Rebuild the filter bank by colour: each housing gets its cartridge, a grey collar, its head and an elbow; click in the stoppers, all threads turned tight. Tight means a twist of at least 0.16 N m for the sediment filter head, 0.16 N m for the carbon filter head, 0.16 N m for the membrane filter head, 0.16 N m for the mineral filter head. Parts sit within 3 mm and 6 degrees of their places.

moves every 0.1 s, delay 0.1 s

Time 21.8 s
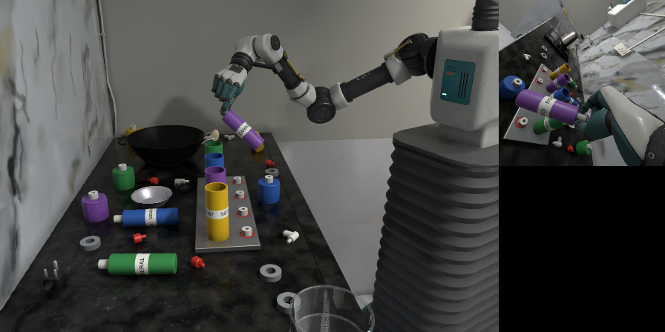C522 R483574530463589474492469405002t514537623i515562625m507545563r490542556l478542551e559585592

R499477450495485525500
R499478451495486525500
R499478451495487526500
R499478451495488526500
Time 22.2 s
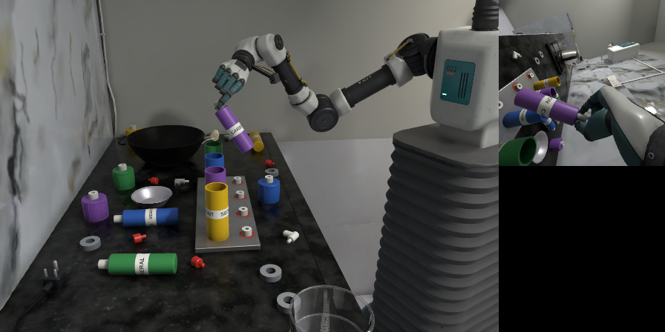C522 R481565510443570458523465409002t514537623i515562625m507545563r490542556l478542551e558588577

R498478451495489527500
R498478451494490527500
R498482452494491526500
R498488456494492524500t506533483i507465481r500501500
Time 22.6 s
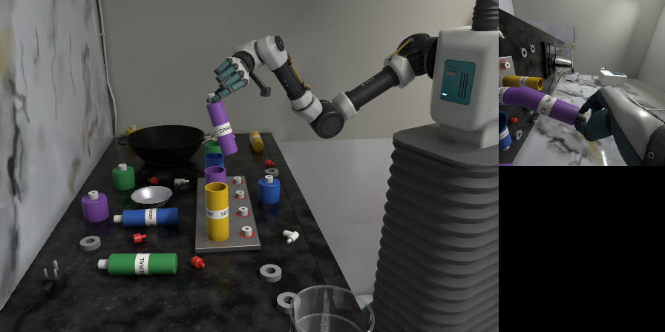C522 R480556490429543444548471417002t514537623i515562625m507545563r490542556l478542551e559589561

R499499467496494518500
R500509482498497511500
R501512494
hold
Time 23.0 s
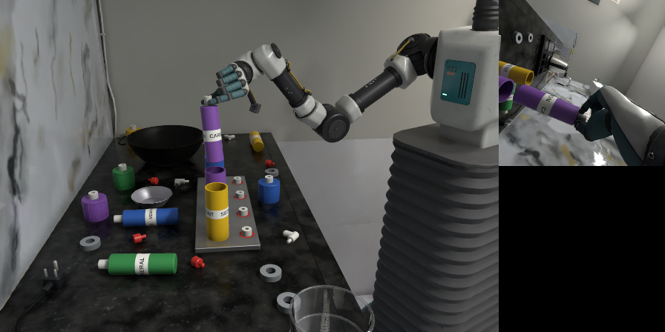C522 R479557478426524437559478422002t515536623i516562625m507545563r490543556l478542551e561589552

hold
hold
hold
hold
R501502501498499497500
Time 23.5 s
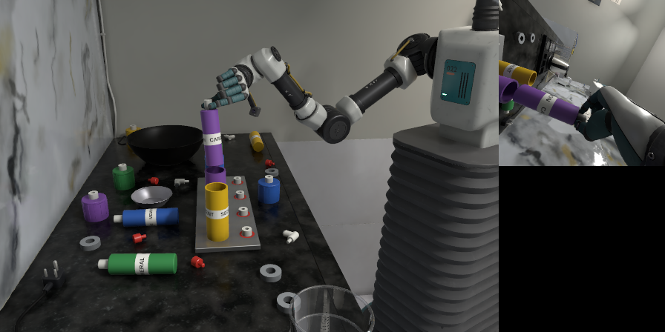C522 R479558478426524437559478422002t515536623i516562625m507545563r490543556l478542551e561590553

R501505503497499495500
R500508503497499496500
R500506502
R499503502
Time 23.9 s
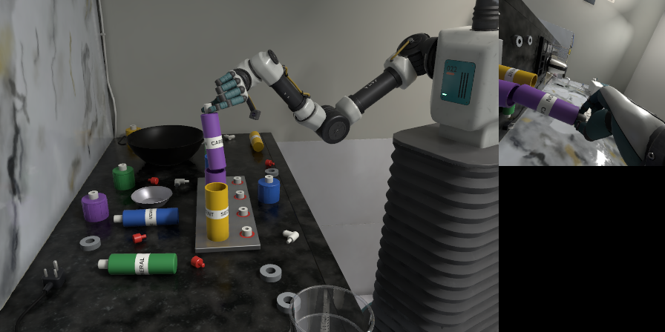C522 R478561479428526435559473424002t515536623i516562625m507545563r490543556l478542551e561591555

R499500504500500500500
R498499505
R498500505
R500500502502500501500
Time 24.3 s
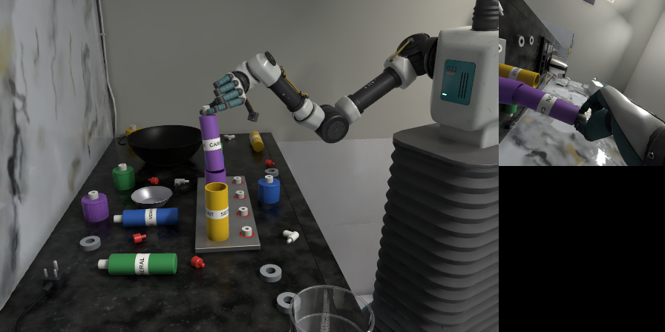C522 R477562481428526435559473424002t515536623i516562625m507545563r490543556l478542551e561591556

R503501498504500502500
R506501493506500504500
R509502490507500506500
R510502488508500507500
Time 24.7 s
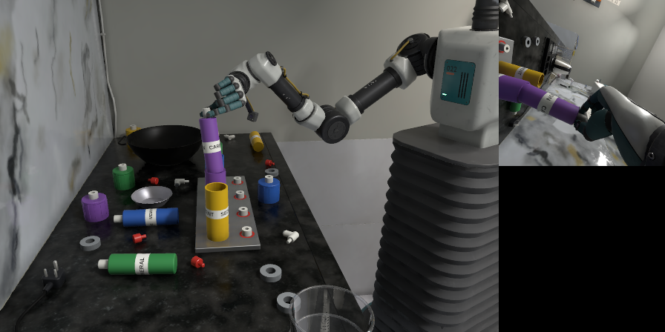C522 R478564480427527437560479422002t516536623i516562625m507545563r490543556l478542551e561591555

R510503488508500506500
R510505489508500505500t506533483
R509507490507500504500
R506507494
